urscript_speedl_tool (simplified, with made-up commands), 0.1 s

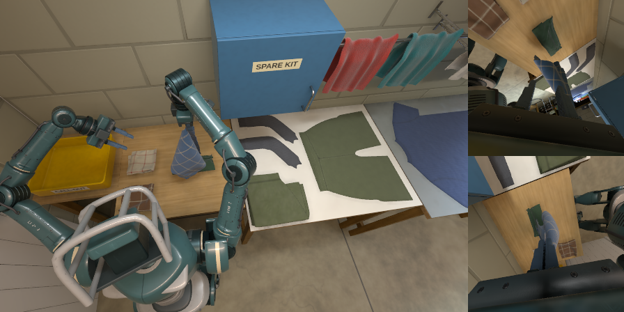R -149 632 476, 0 100 0, 7 0 -100, 2. L -407 706 454, 64 77 5, 50 -46 74, 40. Base. Camera 1080, 2 87 49, 100 -2 0

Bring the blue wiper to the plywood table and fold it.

right: speedl(in_tool([0.000, 0.000, 0.000, 0.00, 0.00, 0.00]), a=5)
right: rq_move(251)
left: speedl(in_tool([0.000, 0.000, 0.000, 0.00, 0.00, 0.00]), a=5)
left: rq_move(161)
set_base([0.000, 0.000, 0.00])
